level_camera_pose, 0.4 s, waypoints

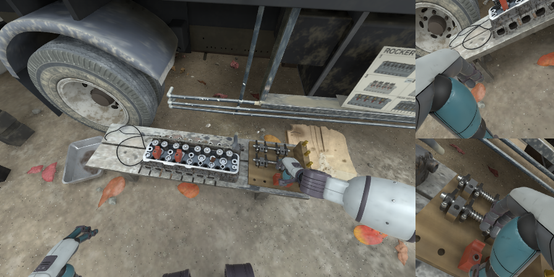R 368 759 304, 1 100 0, 16 0 99, 63, tips 22 16 153, 34 100 155, 9 100 155. L -431 695 -19, 0 100 0, 10 0 -100, 119, tips 21 13 152, 30 -130 154, 6 -130 154. Base. Head -6 55. Camera 1188, 0 82 57, 100 0 0
R592690326501600500516500599063t500500500i500500500m500500500 L392674245500600500510500400119t500500500i500500500m500500500 B500500500 E500500

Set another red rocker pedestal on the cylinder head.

R592697325501600500516500599058t500503500i500497500m500498500
